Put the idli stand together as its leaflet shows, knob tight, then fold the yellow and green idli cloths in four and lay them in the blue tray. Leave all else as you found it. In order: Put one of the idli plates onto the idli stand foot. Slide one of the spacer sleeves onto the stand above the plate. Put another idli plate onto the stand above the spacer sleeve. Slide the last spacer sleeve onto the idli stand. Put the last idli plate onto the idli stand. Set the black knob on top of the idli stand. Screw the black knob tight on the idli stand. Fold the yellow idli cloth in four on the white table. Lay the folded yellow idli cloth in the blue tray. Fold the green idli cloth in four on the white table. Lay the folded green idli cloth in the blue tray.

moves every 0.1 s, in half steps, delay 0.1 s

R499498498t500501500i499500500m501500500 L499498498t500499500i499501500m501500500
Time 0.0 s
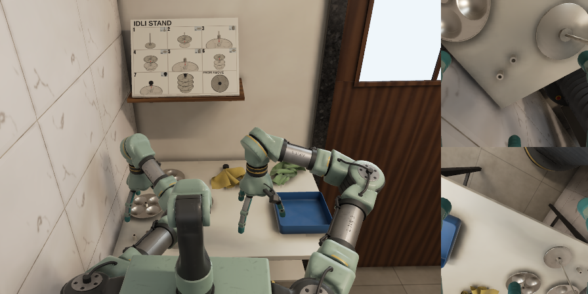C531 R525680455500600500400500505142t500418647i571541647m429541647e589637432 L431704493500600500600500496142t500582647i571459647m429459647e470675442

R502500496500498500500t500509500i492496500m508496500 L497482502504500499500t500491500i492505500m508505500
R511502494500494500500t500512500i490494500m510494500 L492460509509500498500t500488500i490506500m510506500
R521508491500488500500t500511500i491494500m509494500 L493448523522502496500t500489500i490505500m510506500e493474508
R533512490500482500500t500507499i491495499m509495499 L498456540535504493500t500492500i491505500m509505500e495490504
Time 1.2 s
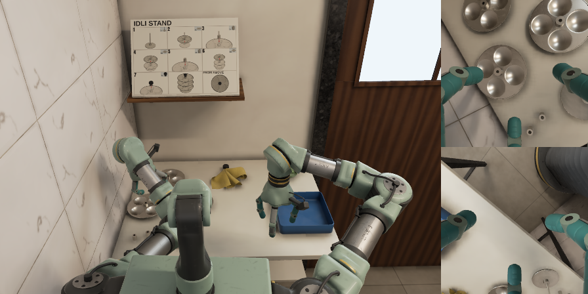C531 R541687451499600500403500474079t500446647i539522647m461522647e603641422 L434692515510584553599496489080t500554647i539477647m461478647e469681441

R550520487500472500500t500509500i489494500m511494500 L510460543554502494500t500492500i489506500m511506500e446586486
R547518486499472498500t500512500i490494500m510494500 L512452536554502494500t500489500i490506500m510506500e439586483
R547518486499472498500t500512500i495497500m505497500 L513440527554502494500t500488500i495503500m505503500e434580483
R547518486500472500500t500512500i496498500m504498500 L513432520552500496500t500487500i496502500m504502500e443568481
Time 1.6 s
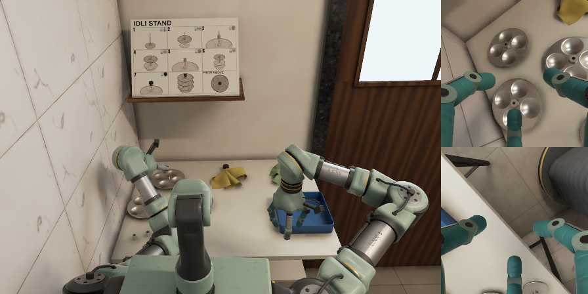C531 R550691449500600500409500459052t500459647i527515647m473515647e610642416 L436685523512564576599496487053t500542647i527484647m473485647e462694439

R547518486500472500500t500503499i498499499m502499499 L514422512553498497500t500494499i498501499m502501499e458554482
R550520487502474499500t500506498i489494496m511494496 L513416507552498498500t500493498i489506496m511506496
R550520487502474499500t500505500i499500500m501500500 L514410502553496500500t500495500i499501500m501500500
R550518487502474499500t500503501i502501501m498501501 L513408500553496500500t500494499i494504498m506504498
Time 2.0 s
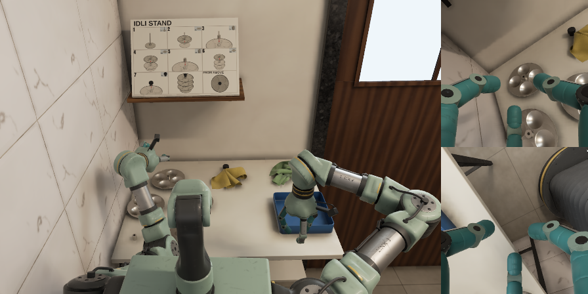C531 R558694447500600500416500445036t500468646i520512645m480512645e615644409 L439672526512539591599499487036t500531646i521488645m480488645e455703436

R547518486500472500500t500503501 L512406496554494499500t500487496i487508494m513508494
R547518486500472500500 L510406490553494497500t500500501i503498501m496498501
R547520486500472500500 L509406483553494497500i508495503
R547520486500472500500 L509404473553494497500t500506502
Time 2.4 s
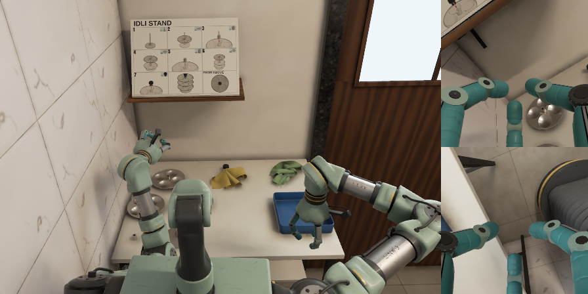C531 R566698445500600500426500433040t500472647i524514647m476514647e621646402 L441656526509511599600502491026t500524645i517490644m483490644e453708434

R547518486500472500500 L509406463552494498500
R547518486500472500500 L508404451553492497500e498522484
R550518487500474497500 L508406441552492496500
R550518487500474497500 L506406432552492496500
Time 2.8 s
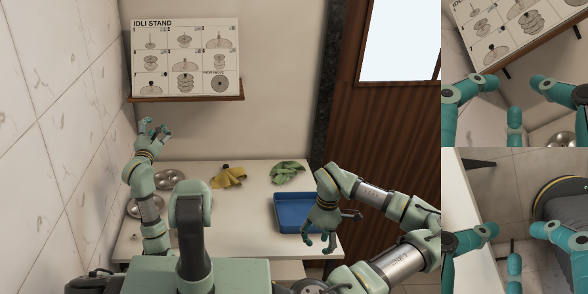C531 R575702443499600500438499422040t500472647i524514647m476514647e625648395 L443639520505481598600503495040t500528646i524486647m476486646e453711431

R549518488502474499500 L506406425551492494500
R547518486500472500500 L504406419552492493500
R547520486500472500500 L506406415552492493500
R549520485500472500500 L506408412554490494500
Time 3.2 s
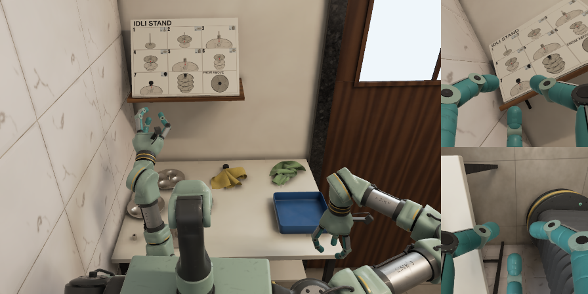C531 R583705442500600500451500413040t500472647i524514647m476514647e628650388 L444623508500454589600500500040t500528646i524486647m476486646e455714429

R549520485500474500500 L506414410551492494500
R549518488500472500500 L505420405551492494500
R549522488500472500500 L505428398552494493500
R547526486502472499500 L503436392554494494500
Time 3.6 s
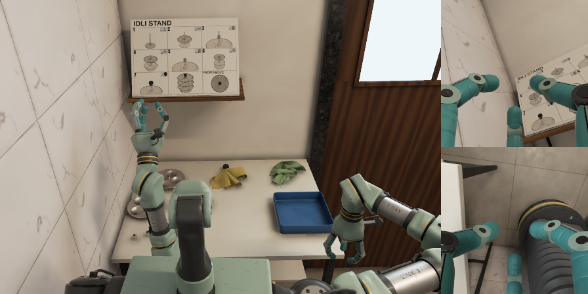C531 R592709440499600500465500406040t500472647i524514647m476514647e630652381 L446609492494430571600496504040t500528646i524486647m476486646e460714427

R541534488502478499500 L505444385554494494500
R530542490502482499500 L506452380553494497500
R518542494 L507462374552496496500
R508536497 L508468368553498497500
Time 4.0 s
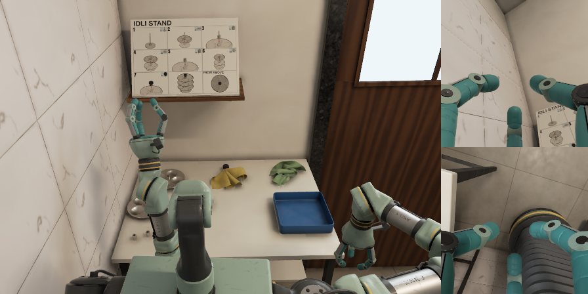C531 R599715438500600500477500403040t500472647i524514647m476514647e632654376 L447599473490412547600492505040t500528646i524486647m476486646e462716424

R502524499500498500500 L507472364553498497500
L508474363553498497500
R498502497 L507474361553498497500
L507474361553498497500
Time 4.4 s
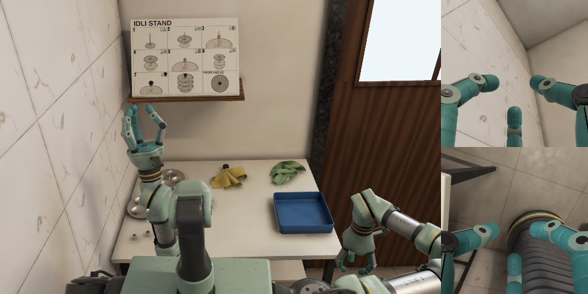C531 R599720438500600500479500402040t500472647i524514647m476514647e632655376 L449594450488403519599489504040t500528646i524486647m476486646e463719421

L508474363553498497500
L507474364553498497500
L506476377548498496500
L504480396540498497500
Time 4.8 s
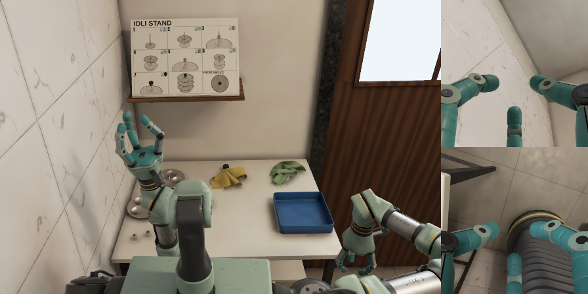C531 R599720438500600500479500402040t500472647i524514647m476514647e632655375 L450590427486401490599486501040t500528646i524486647m476486646e462718422

L503486428527498499500
hold
hold
L496498495502500499500
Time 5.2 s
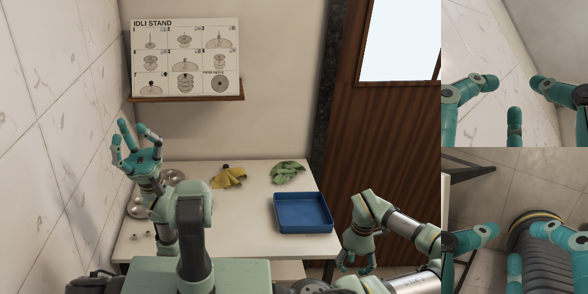C531 R599720438500600500479500402040t500472647i524514647m476514647e632655375 L451589415486404475599486500040t500528646i524486647m476486646e462714426

hold
hold
hold
hold
R498496497 L495496496
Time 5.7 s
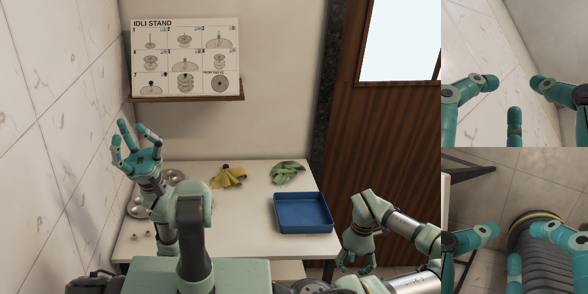C531 R599720438500600500479500402040t500472647i524514647m476514647e632655375 L451589415485404475599485499040t500528646i524486647m476486646e462714426

R498494497 L494496495
hold
hold
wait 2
B501499504
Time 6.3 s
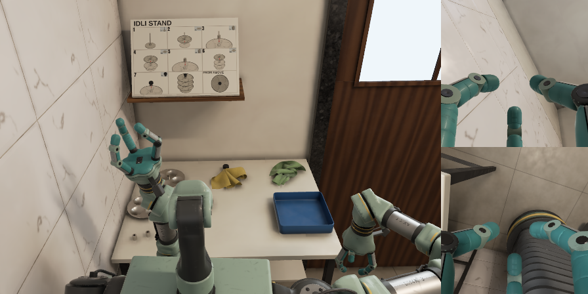C531 R599719438500600500479500402040t500472647i524514647m476514647e632655375 L451588415485404475599485499040t500528646i524486647m476486646e462714426

B502496511
B504493520
B505491529
R499498498 B507488537
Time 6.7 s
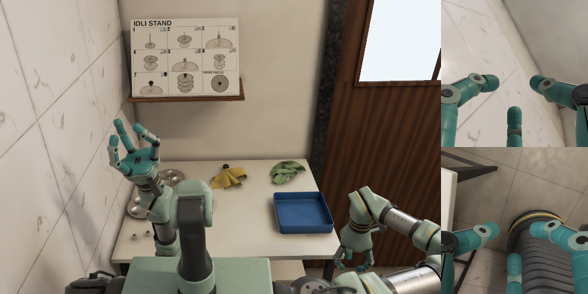C531 R598719443500600500483500402040t500472647i524514647m476514647e633655384 L450588414486404474599485503040t500528646i524486647m476486646e461714426

B509485545
B510483553
B512481561
B513479567
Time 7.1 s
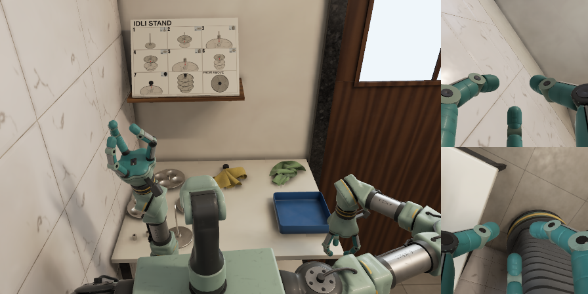C531 R592719457500600500494500400040t500472647i524514647m476514647e633655400 L448588412489404473598485514040t500528646i524486647m476486646e458714425

B515477572
B515476577
B517474582
B517473585
